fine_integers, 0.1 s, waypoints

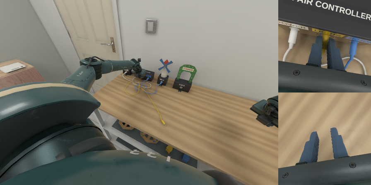R 634 -239 116, 52 -32 -80, -53 -85 -1, 24. L 656 495 41, 57 12 -81, 21 -98 0, 11. Base. Head 40 42. Camera 93 54 496, 57 48 -67, 64 -77 0
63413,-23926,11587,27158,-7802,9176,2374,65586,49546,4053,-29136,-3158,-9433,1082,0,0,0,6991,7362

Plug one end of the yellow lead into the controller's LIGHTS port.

63385,-24001,11593,27153,-7789,9206,2374,65487,49413,4071,-29096,-2930,-9444,2383,-37,-29,2,6886,7359
